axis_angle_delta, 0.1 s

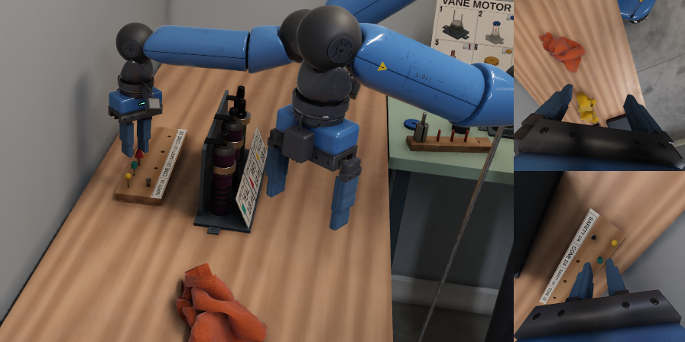R 401 -705 88, 0 0 -100, 99 -17 0, 26. L 626 -121 330, 0 0 -100, 0 100 0, 94. Base. Camera 1371 385 881, -68 -54 -50, -66 75 8

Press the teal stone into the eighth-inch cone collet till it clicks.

right position: 0.1 -0.1 -0.4
left position: 0.0 0.0 -0.1
base: 0.0 0.0 0.0
